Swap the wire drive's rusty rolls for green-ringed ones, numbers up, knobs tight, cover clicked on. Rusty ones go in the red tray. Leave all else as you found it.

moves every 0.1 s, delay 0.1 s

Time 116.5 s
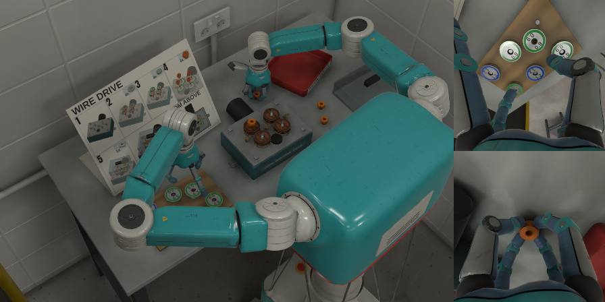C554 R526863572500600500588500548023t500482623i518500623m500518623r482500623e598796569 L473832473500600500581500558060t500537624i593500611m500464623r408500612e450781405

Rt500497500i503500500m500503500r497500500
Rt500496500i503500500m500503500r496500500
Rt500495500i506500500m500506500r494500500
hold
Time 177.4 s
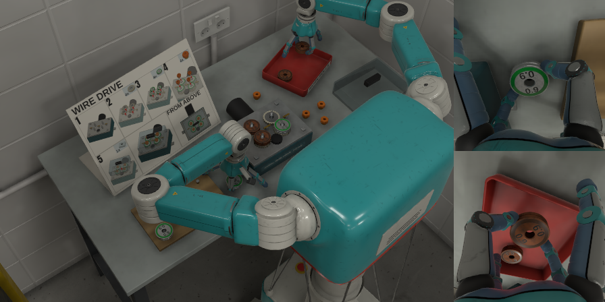C554 R566853618500600500555500416043t500473622i576500622m500529622r424500622e626790578 L507864488500600500477500403043t500528622i592500612m500472623r408500611e457804436

L501491499t500471484i495500504m500541473r505500504
L501486499i494500504r505500504
L501482499t500472485i494500504r506500504
L500480499i494500504r506500504
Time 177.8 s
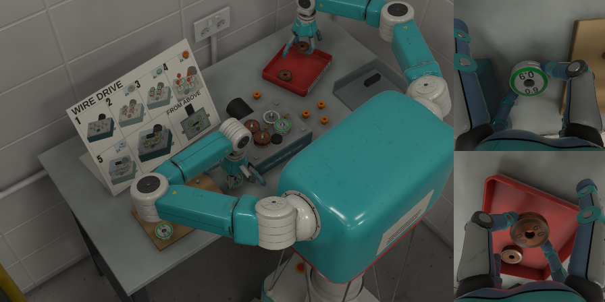C554 R566853618500600500555500416043t500473622i576500622m500529622r424500622e626790578 L507860488500600500477500403043t500527622i585500617m500471623r413500616e456802436

L500479500i494500503r506500503
L500480499i495500503r506500503
L501480499r506500503
L501480499i496500502r505500503
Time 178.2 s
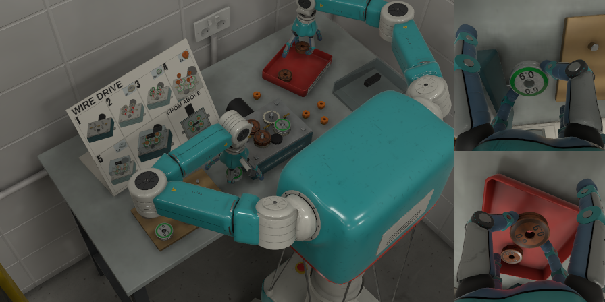C554 R566853618500600500555500416043t500473622i576500622m500529622r424500622e626790578 L507852488500600500477500403043t500527622i580500620m500471623r420500620e455797437

L501480500i498500501r504500502
L501480500
L501481499
L500480499
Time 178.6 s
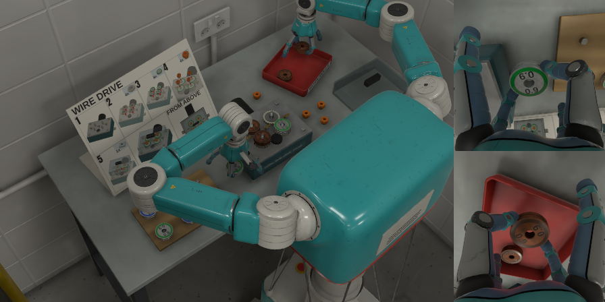C554 R566853618500600500555500416043t500473622i576500622m500529622r424500622e626790578 L507844488500600500477500403043t500527622i578500621m500471623r424500622e455793438

L500480499
L501480500
L503481502
L504482504
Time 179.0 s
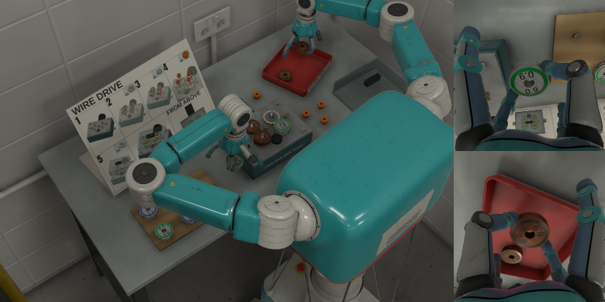C554 R566853618500600500555500416043t500473622i576500622m500529622r424500622e626790578 L507836488500600500477500403043t500527622i578500621m500471623r425500622e455788438

L505483507
L507485509
L509488511
L510492513500499500500
